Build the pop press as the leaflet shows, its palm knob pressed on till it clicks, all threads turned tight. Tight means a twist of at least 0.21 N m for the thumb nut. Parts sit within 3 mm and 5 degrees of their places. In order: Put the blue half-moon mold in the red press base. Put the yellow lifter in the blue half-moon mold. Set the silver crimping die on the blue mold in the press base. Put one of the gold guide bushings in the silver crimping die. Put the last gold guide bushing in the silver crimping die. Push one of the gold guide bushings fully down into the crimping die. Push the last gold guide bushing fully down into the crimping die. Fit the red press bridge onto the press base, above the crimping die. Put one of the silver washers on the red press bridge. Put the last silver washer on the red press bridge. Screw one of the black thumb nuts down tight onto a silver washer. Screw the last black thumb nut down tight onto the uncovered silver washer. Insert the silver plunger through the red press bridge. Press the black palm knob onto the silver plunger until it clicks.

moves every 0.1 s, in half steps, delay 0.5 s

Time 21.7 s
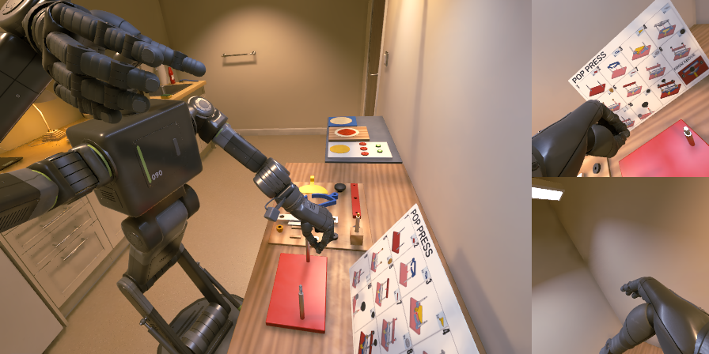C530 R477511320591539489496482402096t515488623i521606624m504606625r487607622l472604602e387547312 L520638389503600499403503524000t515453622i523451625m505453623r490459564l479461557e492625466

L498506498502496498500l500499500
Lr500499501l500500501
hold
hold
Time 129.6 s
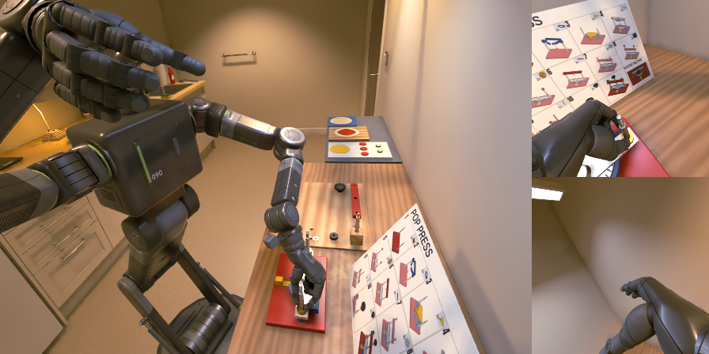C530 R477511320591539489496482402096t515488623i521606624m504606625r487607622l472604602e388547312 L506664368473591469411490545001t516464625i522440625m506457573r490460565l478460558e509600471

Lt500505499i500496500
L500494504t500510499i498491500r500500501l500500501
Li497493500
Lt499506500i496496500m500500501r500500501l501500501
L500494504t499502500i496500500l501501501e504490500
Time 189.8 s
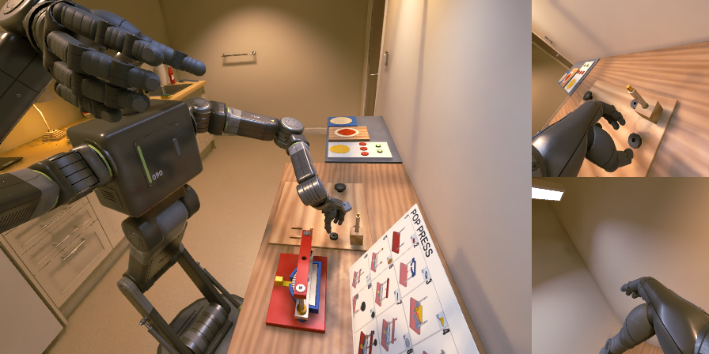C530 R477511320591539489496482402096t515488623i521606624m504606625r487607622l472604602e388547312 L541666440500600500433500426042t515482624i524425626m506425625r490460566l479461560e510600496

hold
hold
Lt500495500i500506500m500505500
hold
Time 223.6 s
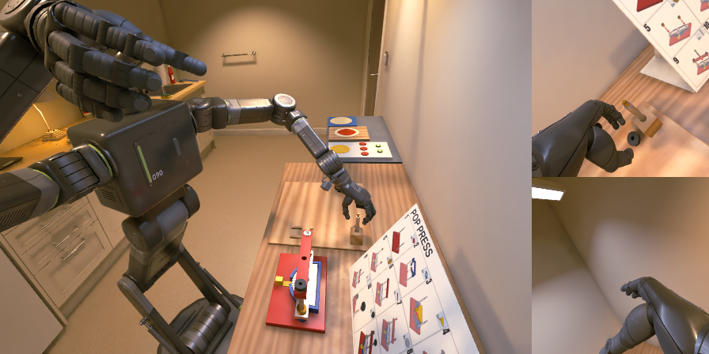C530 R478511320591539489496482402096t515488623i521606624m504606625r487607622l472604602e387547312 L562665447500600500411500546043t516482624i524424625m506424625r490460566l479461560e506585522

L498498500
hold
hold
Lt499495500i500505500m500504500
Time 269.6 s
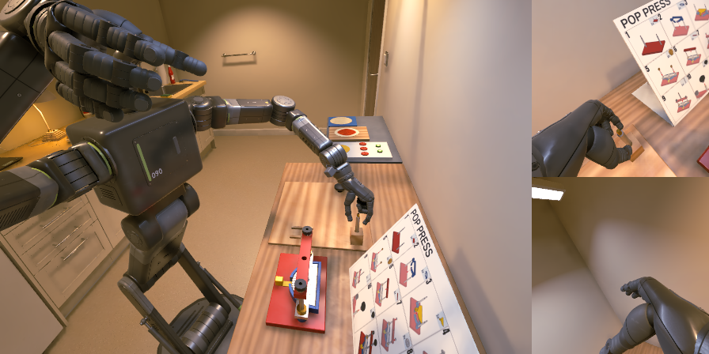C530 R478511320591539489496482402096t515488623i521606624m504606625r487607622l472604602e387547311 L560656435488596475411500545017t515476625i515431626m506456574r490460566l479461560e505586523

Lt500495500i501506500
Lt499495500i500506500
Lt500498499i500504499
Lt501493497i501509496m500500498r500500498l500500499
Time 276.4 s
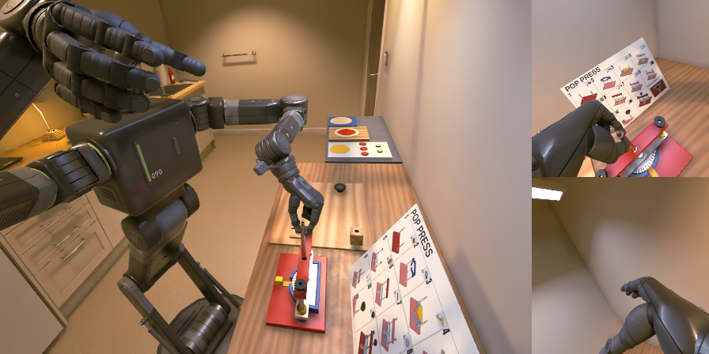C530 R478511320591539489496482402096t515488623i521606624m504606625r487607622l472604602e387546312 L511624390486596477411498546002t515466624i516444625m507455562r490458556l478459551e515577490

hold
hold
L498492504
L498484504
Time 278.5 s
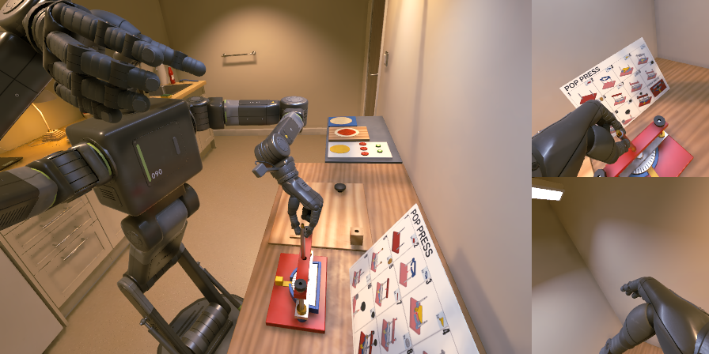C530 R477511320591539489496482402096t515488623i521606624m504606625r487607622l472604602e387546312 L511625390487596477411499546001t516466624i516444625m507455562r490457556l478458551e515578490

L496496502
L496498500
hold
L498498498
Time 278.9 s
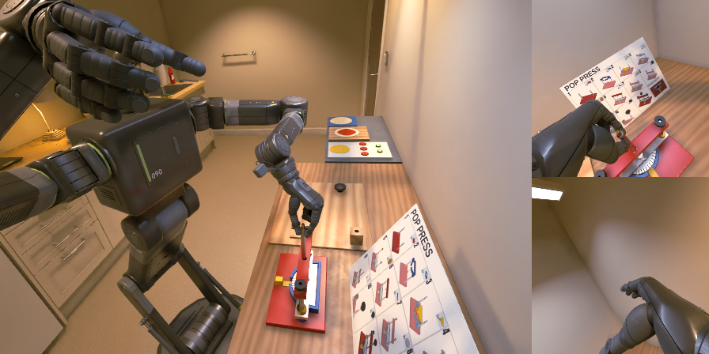C530 R478511320591539489496482402096t515488623i521606624m504606625r487607622l472604602e387546312 L511625390487596477411499546002t515466624i516444625m507455562r490457556l478458551e515578490

L502498498
Le500494498
L502496504
L502496506
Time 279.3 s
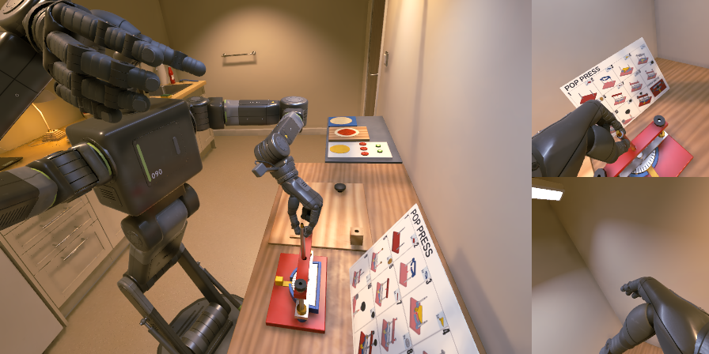C530 R478511320591539489496482402096t515488623i521606624m504606625r487607622l472604602e387546312 L510625390487596477411499546002t515466624i516444625m507455562r490457556l478458551e515578490

hold
L498498506
L496496506
hold
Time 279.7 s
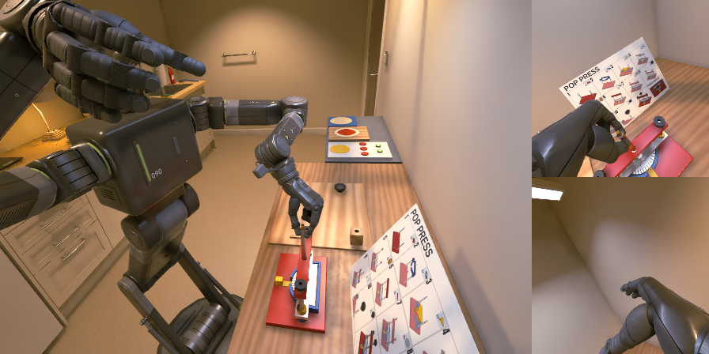C530 R478511320591539489496482402096t515488623i521606624m504606625r487607622l472604602e387546312 L511625390487596477411499546002t515466624i516444625m507455562r490457556l478458551e515578490

L496496502
L496498500
L496498498
L500498500
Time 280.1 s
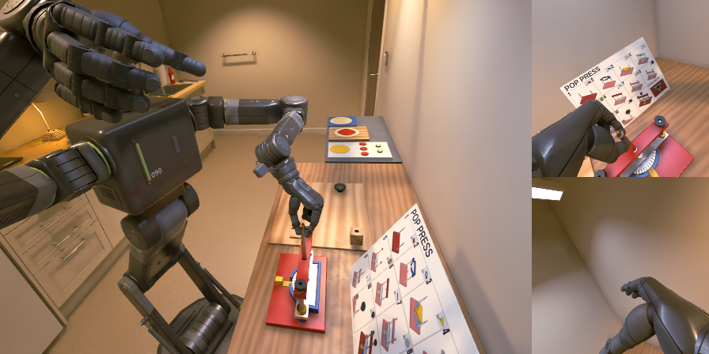C530 R478511320591539489496482402096t515488623i521606624m504606625r487607622l472604602e387546311 L511625390487596477411499546002t515466624i516444625m507455562r490457556l478458551e515578490

L502498502
hold
hold
hold
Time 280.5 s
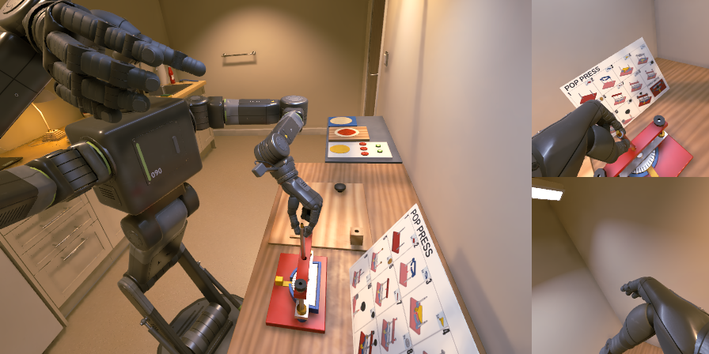C530 R478511320591539489496482402096t515488623i521606624m504606625r487607622l472604602e387546311 L510625390487596477411499546002t515466624i516444625m507455562r490457556l478458551e515578490

L500500504
L500502504
L498502502
L498500502
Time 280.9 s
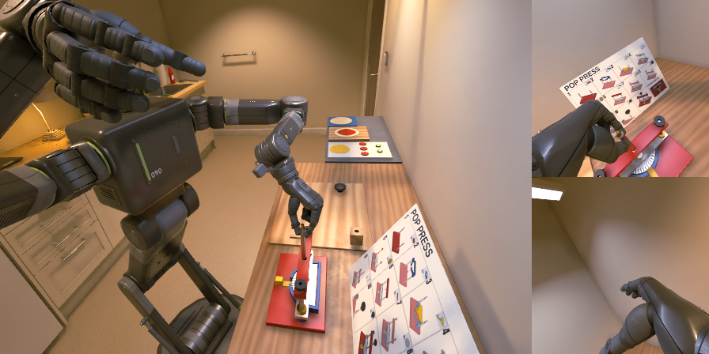C530 R478511320591539489496482402096t515488623i521606624m504606625r487607622l472604602e387546311 L510625390487596477411499546002t515466624i516444625m507455562r490457556l478458551e515578490

hold
hold
hold
hold
hold
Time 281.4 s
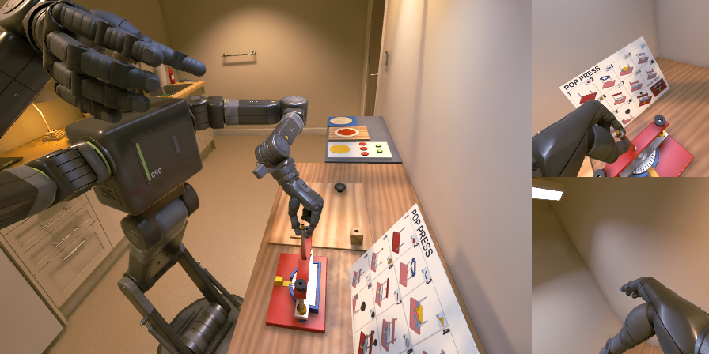C530 R478511320591539489496482402096t515488623i521606624m504606625r487607622l472604602e387546311 L511626390487596477411499546002t515466624i516444625m507455562r490457556l478458551e515578490

hold
hold
hold
hold
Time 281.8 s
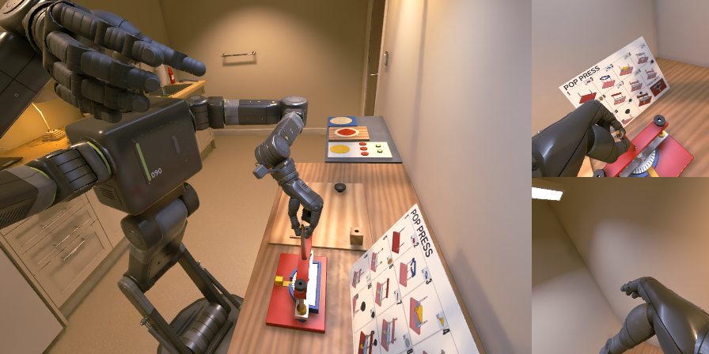C530 R478511320591539489496482402096t515488623i521606624m504606625r487607622l472604602e387546311 L511626390487596477411499546002t515466624i516444625m507455562r490457556l478458551e515578490

hold
hold
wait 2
L500522502
L500546502500500502500
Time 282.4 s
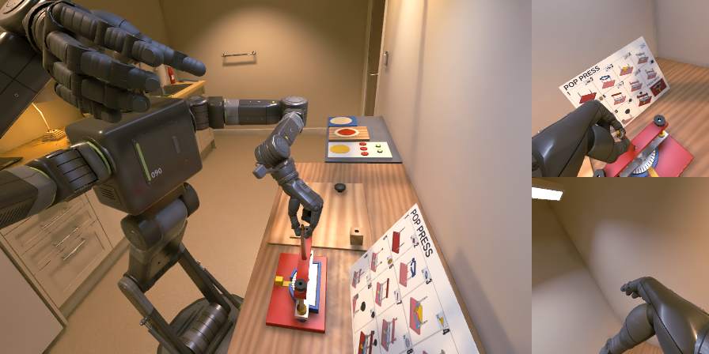C530 R478511320591539489496482402096t515488623i521606624m504606625r487607622l472604602e387546311 L511626390487596477411499546002t515466624i516444625m507455562r490457556l478458551e515578490

L500564502
L500562502500500502500e496530500
L498556502e498522500
L498538502
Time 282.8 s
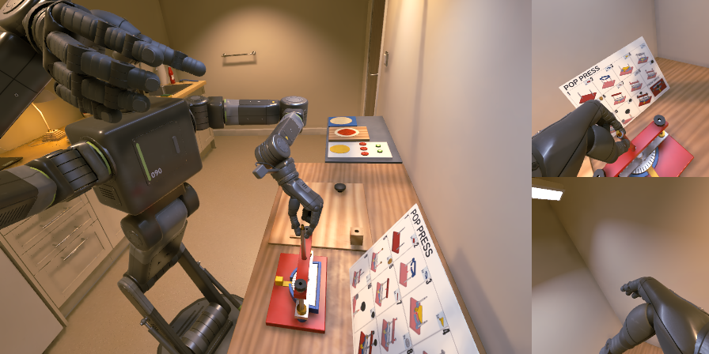C530 R478511320591539489496482402096t515488623i521606624m504606625r487607622l472604602e387546311 L511626390487596477411499546002t515466624i516444625m507455562r490457556l478458551e515578490

L498520502
hold
hold
hold
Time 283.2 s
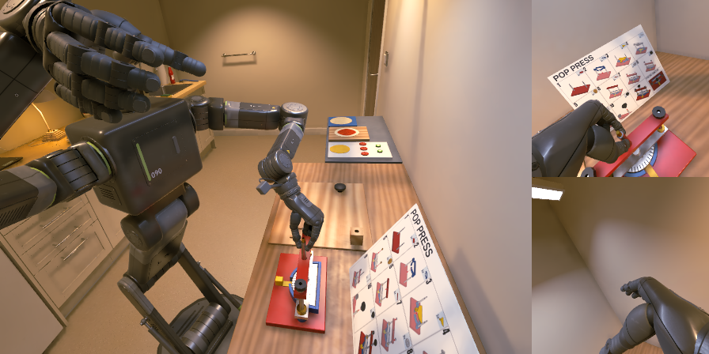C530 R478511320591539489496482402096t515488623i521606624m504606625r487607622l472604602e387546311 L511639390486596477411498545002t515466624i516444625m507455562r490457556l478458551e514584490

Lt501493498i501507498
Lt500499500i500501500
Lt500501500i500499500
Lt500502500i500499500
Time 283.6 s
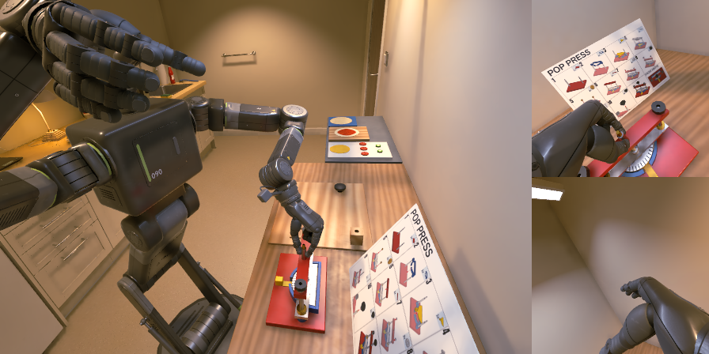C530 R477511320591539489496482402096t515488623i521606624m504606625r487607622l472604602e387546312 L511643390486596477411498546002t515466624i516444625m507455562r490457556l478458551e514587490

Lt500502500i500498500
Lt500503500i499498500
Lt500508500i499491500m500501504r500501504l501502502
Lt500509500i499488500l500501503
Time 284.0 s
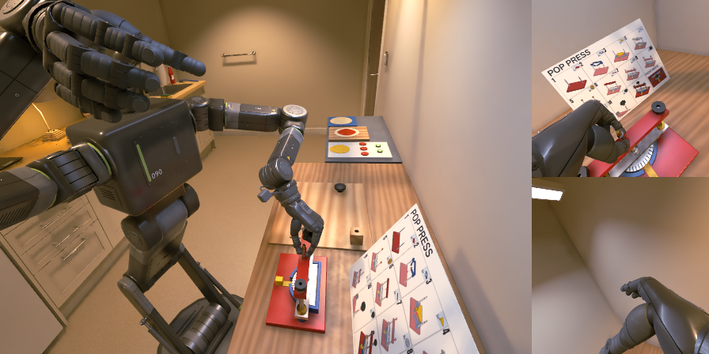C530 R478511320591539489496482402096t515488623i521606624m504606625r487607622l472604602e387546312 L511643390486596477411498546003t515467624i516443626m507455562r490457556l478458551e514587490

Lt500506500m500501508r500502507l501502505
Lm500500505l500501504
Lm499500504r500500503
Lm499500502r500500502l500500502
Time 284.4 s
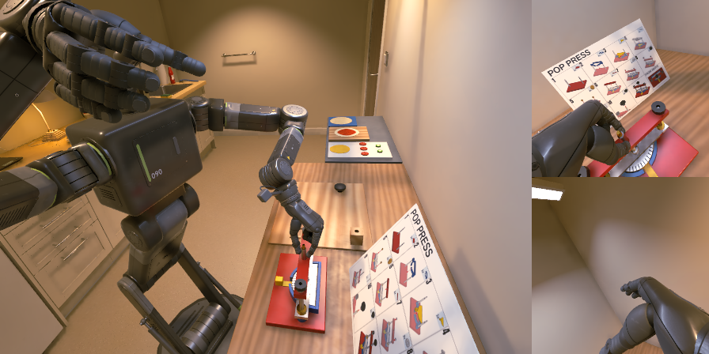C530 R477511320591539489496482402096t515488623i521606624m504606625r487607622l472604602e387546312 L511643390486596477411498546007t515470624i516441626m507455562r490457556l478458551e514587490

Lm500500502r500500502
Lm500500502l500500502
Lm500500502r500500502
Lm500500502
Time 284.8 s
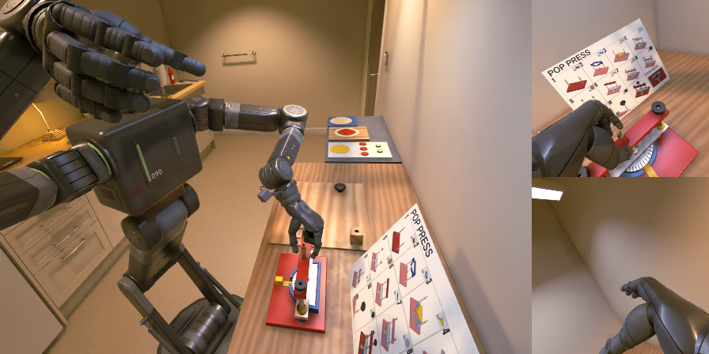C530 R478511320591539489496482402096t515488623i521606624m504606625r487607622l472604602e387546312 L511643390486596477411498546020t515477624i515429626m507456570r490459563l478460556e514586490

L498494502l501500501
L498486502l501501501
L500472502
L500458504
L500460504
L498474502
hold
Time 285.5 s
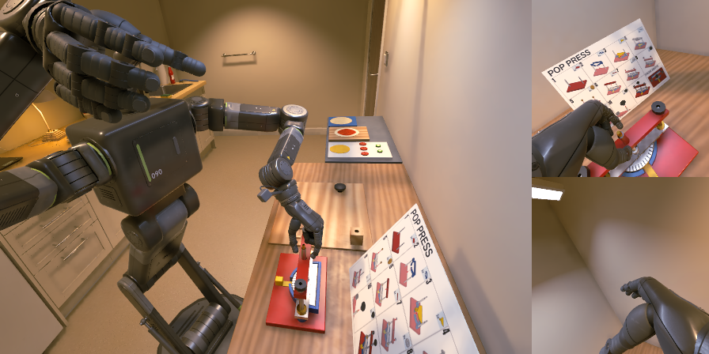C530 R478511320591539489496482402096t515488623i521606624m504606625r487607622l472604602e387546312 L511642390486596477411498545020t515478624i515429626m506457574r490459566l479460559e514586490

hold
hold
Lt500501500i500498500m500500501
Lt500508501i501490501m499499512
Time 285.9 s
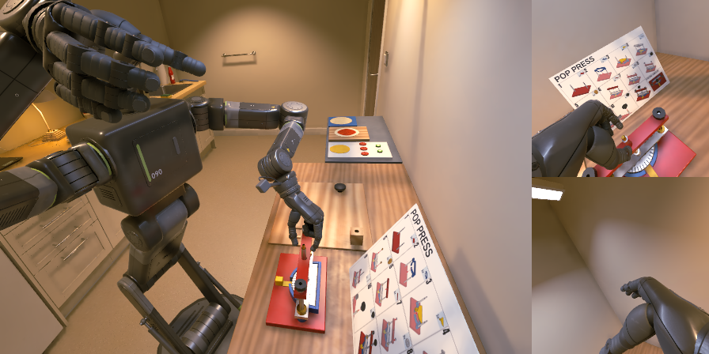C530 R477511320591539489496482402096t515488623i521606624m504606625r487607622l472604602e387546312 L511635390486596477411498546020t515477624i515429626m506456574r490459566l479461560e514584490

Lt500520501i503479501m498489532
Lt500529499i506473499m498461546
Lt500526497i506480498m500441536
Li506487497m502455516
Lm502473502
hold
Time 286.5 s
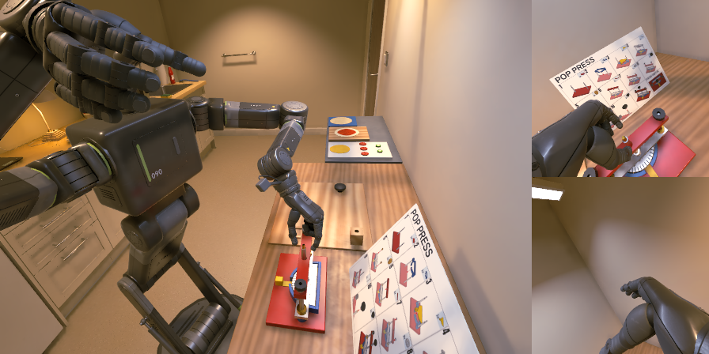C530 R478511320591539489496482402096t515488623i521606624m504606625r487607622l472604602e387546312 L511635390486596477411498546024t515480625i515425626m506457577r490459566l479461560e514583490

hold
hold
hold
hold
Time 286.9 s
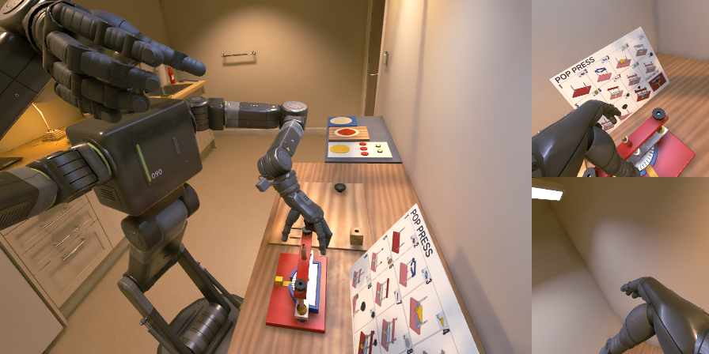C530 R478511320591539489496482402096t515488623i521606624m504606625r487607622l472604602e387546312 L511635390486596477411498546094t515510623i522398625m505404625r490459566l479461560e514583490

L507482520t500489501i500509501m500505500
L516468543502500500500t500484501i500515501m500511500
L529466573504500498500t500483501i500515501m500513500
L538476594506500496500t500492500i500507500m500513500e488474590
L544488610506500496500m500501500e480476605
L546494612504500496500t501493500i500504500m500501500r500500499l500500499e472476609
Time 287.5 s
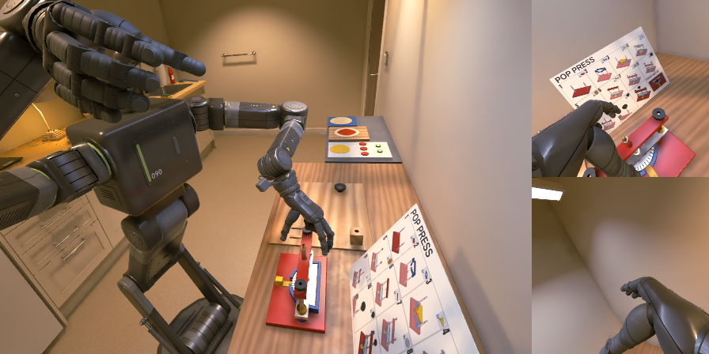C530 R478511320591539489496482402096t515488623i521606624m504606625r487607622l472604602e387546312 L511635390486596477411498546096t515512623i524395624m506394625r490459566l479461560e514583490

L545502616506500498500t500499500i500503500m500503500r500501500l500499500
L548502614506500496500t500497500m500503500
L546506614506500496500t500502500m500504500
L546510612506500496500
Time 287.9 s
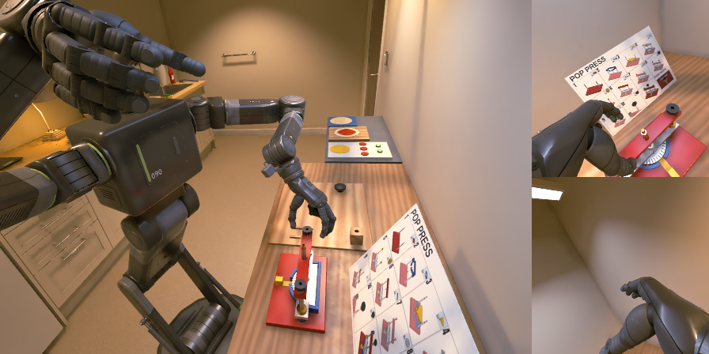C530 R477511320591539489496482402096t515488623i521606624m504606625r487607622l472604602e387546312 L516630402487597479411498545070t515494624i524411625m506408625r490459566l479461560e513579502

L546512610506500496500l500501500
L548514612506500496500
L546516614506500496500e441486568
L546518612506500496500
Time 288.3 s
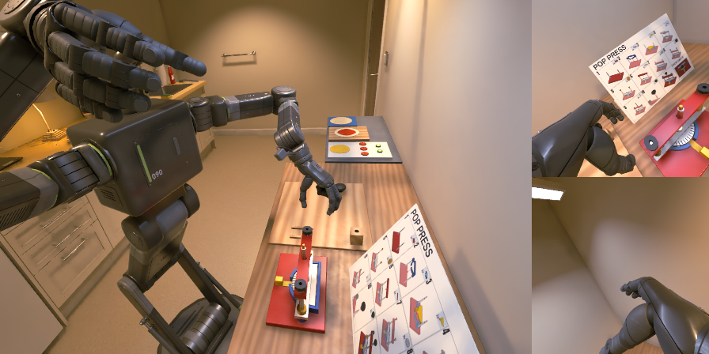C530 R478511320591539489496482402096t515488623i521606624m504606625r487607622l472604602e387547312 L525630424489598483411498545064t515491624i524414625m506411625r490460566l479461560e507576523

L546518610506500496500
L546524610506500496500
L546524608506500496500
L544526606506500496500
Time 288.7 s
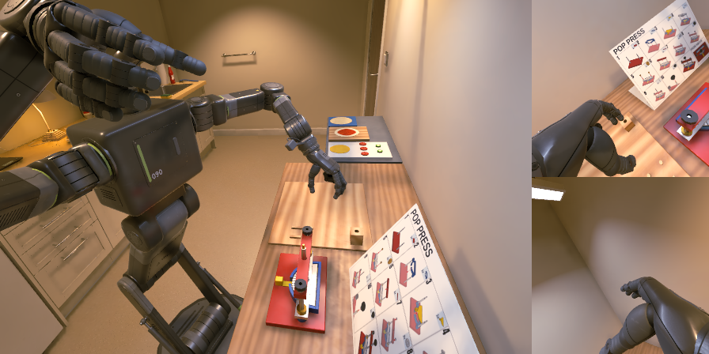C530 R478511320591539489496481402096t515488623i521606624m504606625r487607622l472604602e387547312 L535633446492599487411499545064t515492624i524414625m506413625r490460566l479461560e496575540

L544530606506500496500
L544534606506500496500
L544538606506500496500
L544544604506500496500
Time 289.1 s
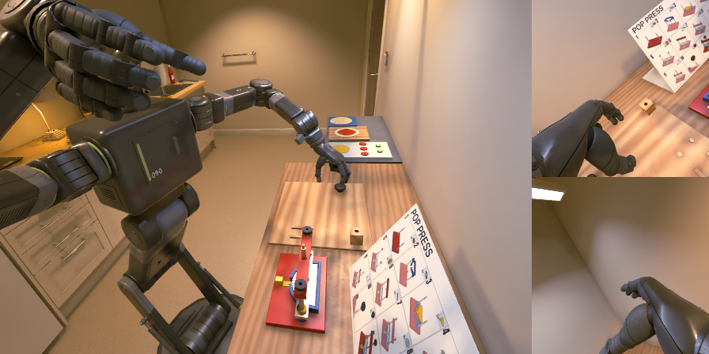C530 R478511320591539489496481402096t515488623i521606624m504606625r487607622l472604602e387546312 L544637469494599491411499545064t515492624i524414625m506413625r490460566l479461560e485573551

L540552596506500494500
L535562583506500494500
L524566557506500496500
L513562531
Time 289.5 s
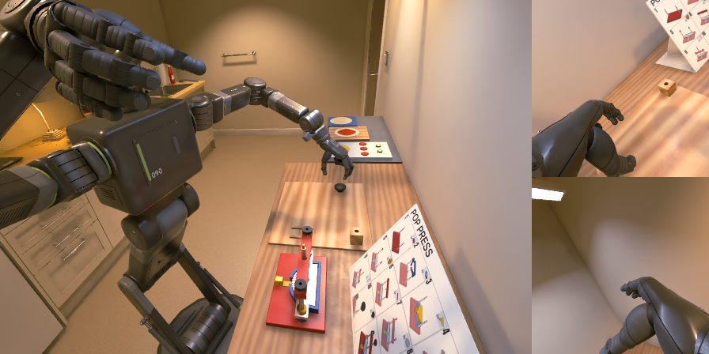C530 R478511320591539489496481402096t515488623i521606624m504606625r487607622l472604602e387546312 L553643490496600494411499545064t515492624i524414625m506413625r490460566l479461560e479572555

L504540510
hold
hold
hold
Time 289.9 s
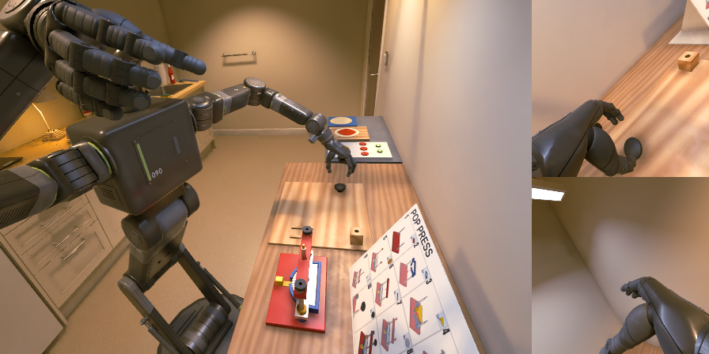C530 R478511321591539489496481402096t515488623i521606624m504606625r487607622l472604602e387546312 L561654509499600498411500545064t515492624i524414625m506413625r490460566l479461560e478573555

hold
hold
hold
L498498494
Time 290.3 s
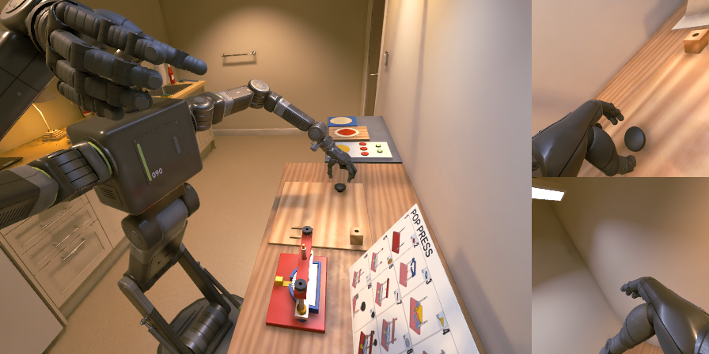C530 R478511320591539489496481402096t515488623i521606624m504606625r487607622l472604602e387546312 L564663514500600500411500545064t515492624i524414625m506413625r490460566l479461560e481575553

hold
L498496494
hold
hold
hold
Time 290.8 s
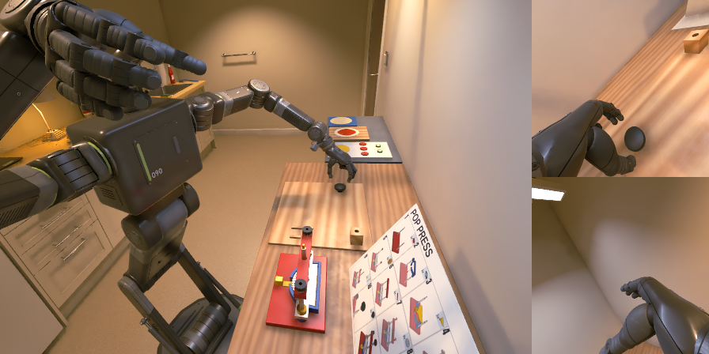C530 R478511320591539489496481402096t515488623i521606624m504606625r487607622l472604602e387546312 L563663514500600500411500545064t515492624i524414625m506413625r490460566l479461560e481575553

L500522498
L500546496502502500500
L500554496
L500540496
L500522498500500498500
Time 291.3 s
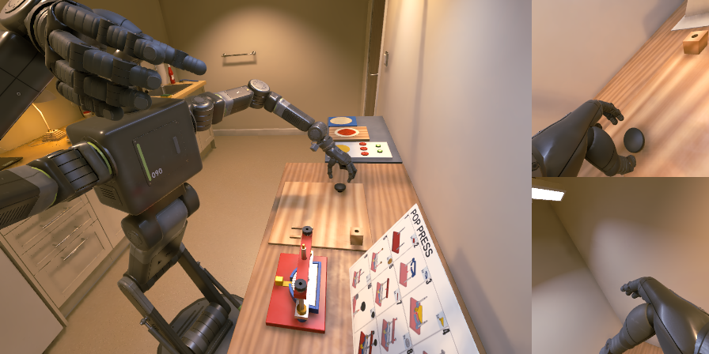C530 R478511320591539489496481402096t515488623i521606624m504606625r487607622l472604602e387546312 L563662513500600500411500545064t515492624i524414625m506413625r490460566l479461560e481575553

hold
hold
hold
L498496500
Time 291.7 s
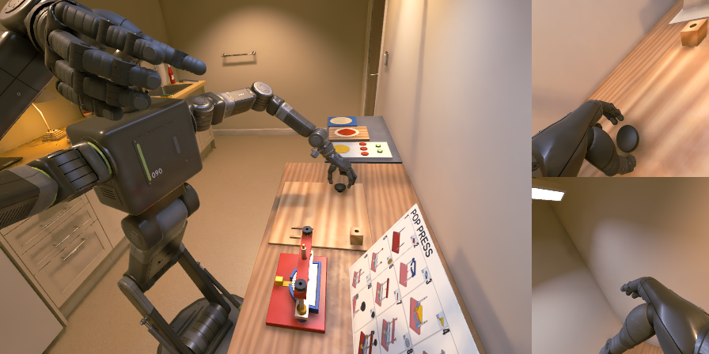C530 R478511320591539489496481402096t515488623i521606624m504606625r487607622l472604602e387546312 L564669513499600500411499546064t515492624i524414625m506413625r490460566l479461560e484577551

Lt500496500i500504500m500503500
Lt500494500i500506500m500505500
Lt500494500i500506500m500505500
Lt500495500i500505500m500505500
